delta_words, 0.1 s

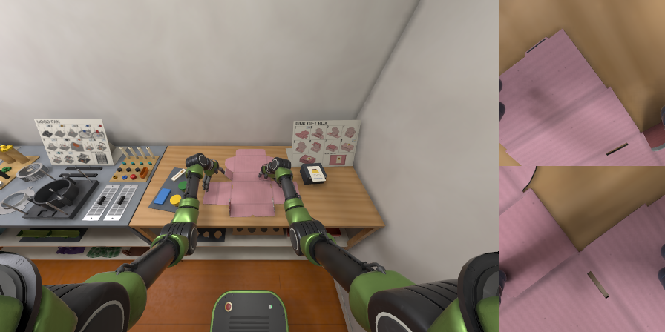R 128 809 611, 17 97 19, 86 -5 -50, 126, tips 0 -75 145, 12 74 147, -12 74 147. L -202 788 592, 0 100 2, 63 -2 78, 126, tips 0 78 144, 12 -74 147, -12 -74 147. Base. Head 0 48. Camera 838, 0 74 67, 100 0 0

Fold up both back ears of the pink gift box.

R right 1 down 8 near 3 tipnear 1 tipright 2 close 1t500500500i500500500m500500500 L right 26 up 9 away 5 tipaway 3 cw 5 tipleft 6t500502499 E501500
